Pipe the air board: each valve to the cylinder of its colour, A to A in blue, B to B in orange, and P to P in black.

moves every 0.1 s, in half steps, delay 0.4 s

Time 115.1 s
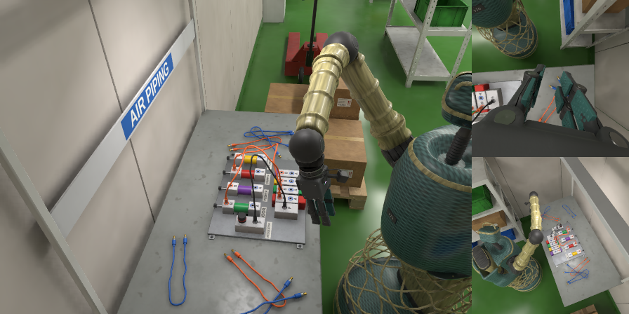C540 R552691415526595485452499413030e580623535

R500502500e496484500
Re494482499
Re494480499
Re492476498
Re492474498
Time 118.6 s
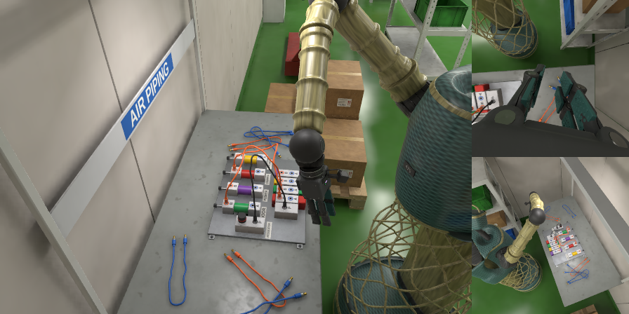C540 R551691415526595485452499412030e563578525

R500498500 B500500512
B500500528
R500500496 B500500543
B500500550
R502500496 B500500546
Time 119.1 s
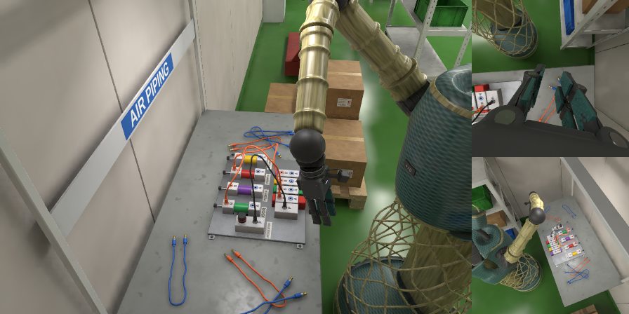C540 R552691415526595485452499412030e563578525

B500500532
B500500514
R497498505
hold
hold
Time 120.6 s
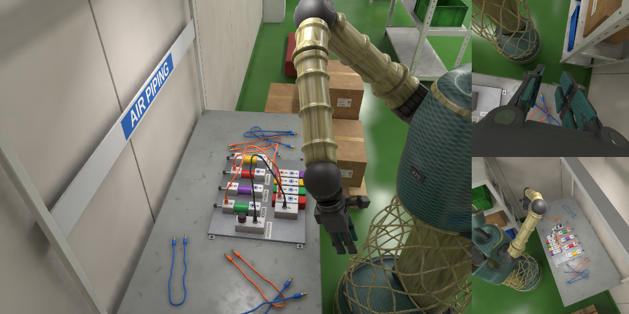C540 R562696394539592493476503403030e549585504

R445610505500472462500e489588397
R443610506500472462500e499598386
R444606507499474463500e504610386
R456598506499476468500e498626415
R469588504501480473500
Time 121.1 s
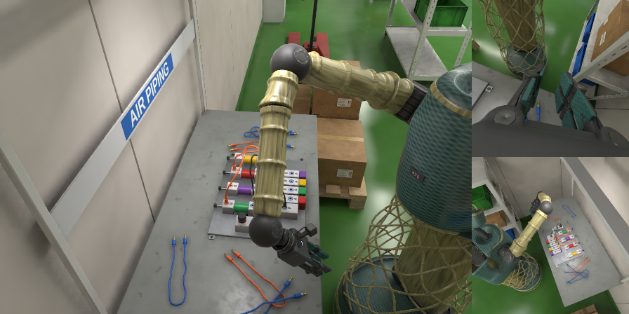C540 R545727396572568508506506400030e532619485

R482572504500486482500
R494554503500492491500
R500530500
hold
hold
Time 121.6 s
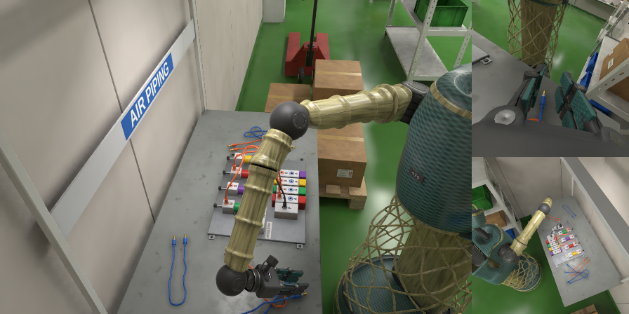C540 R534751397586546523526501403030e531647466

hold
R503516499
R506532497
R505532496
R501522498499500502500
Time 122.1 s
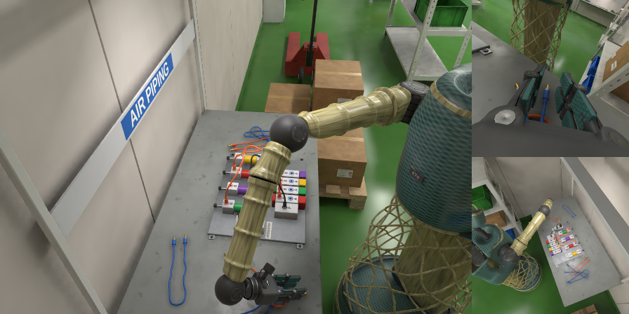C540 R534757397586544525528500404030e531656463

R502514501
R502506501500500500470
hold
hold
hold
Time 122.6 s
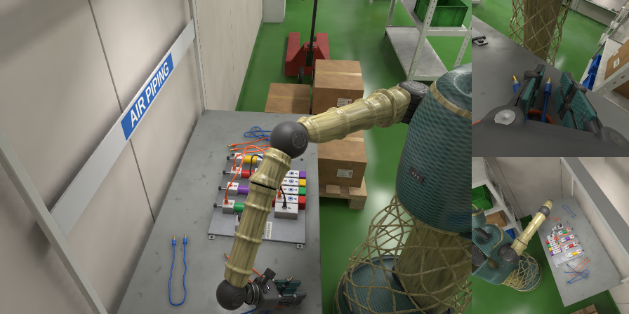C540 R534764397586545525528500404030e531661462

R500494500
R496472500499500502500
R493444501500502504500
R486416501501506512500
R479396500503508520500
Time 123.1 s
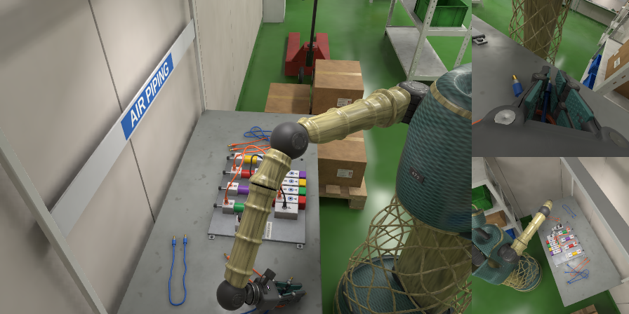C540 R534764397586544525528500404013e531662462

R470386502503510524500e514380530
R467384503502510526500e519382533
R463382501504510527500e528384528
R462382503504512527500
R463384501503512529500
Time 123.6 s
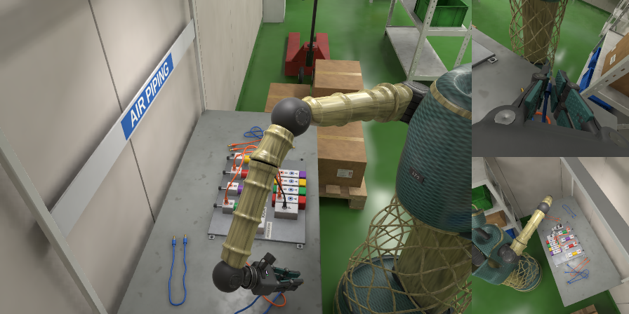C540 R531743397581554522523504403013e532643466

R462384503503510529500
R462382503503510529500
R462382503503512529500
R463384501503512529500e551424516
R463384501504510527500
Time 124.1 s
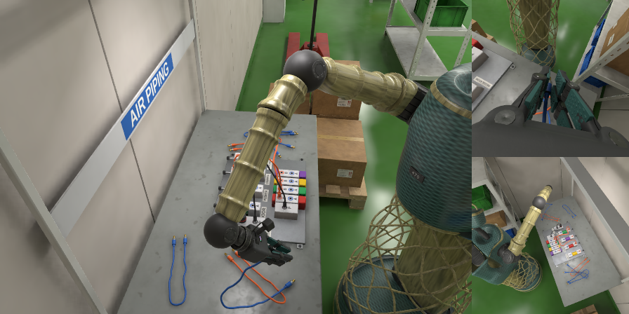C540 R519708398564575515509512401013e543606474

R468384501502510526500
R475384500503510524500
R486392501502506517500
R494408499502504510500
R496448498
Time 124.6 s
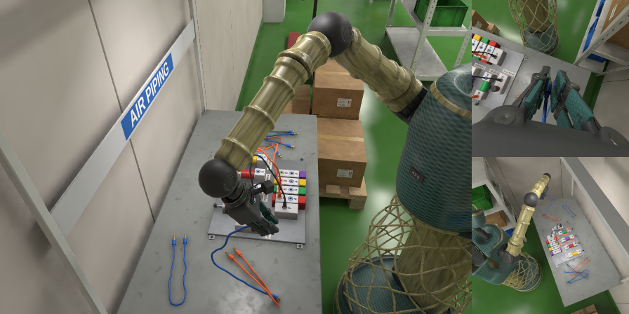C540 R510678398546588511496515401013e555588478

R498484499
hold
hold
R502500501
hold
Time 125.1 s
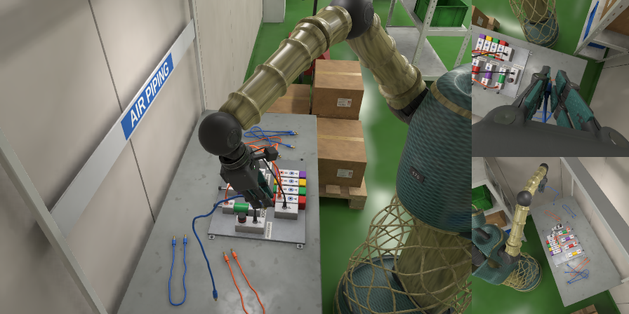C540 R507655399536593510489515402013e566577479

hold
R502500501
hold
hold
hold
